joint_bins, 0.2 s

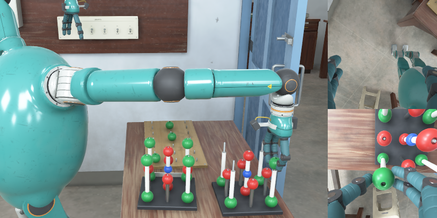R joints 79 91 -78 44 106 -89 -90, 407 -698 148, 0 0 -100, 48 87 0, 28, tips 0 -23 145, 12 22 146, -12 23 146. L joints 15 135 23 105 -39 100 -58, 294 326 389, 0 0 -100, 0 -100 0, 126, tips 0 75 145, 12 -74 147, -12 -74 147. Torso joints 479. Base. Camera -439 -1275 657, 58 74 -34, 79 -61 1

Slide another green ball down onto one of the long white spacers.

128 128 128 128 128 129 128 26 128 127 128 128 129 128 128 128 128 128 128 128 128 128 128 128 255 128 128 128 128 128 128 128 128 128 128 128 128 128
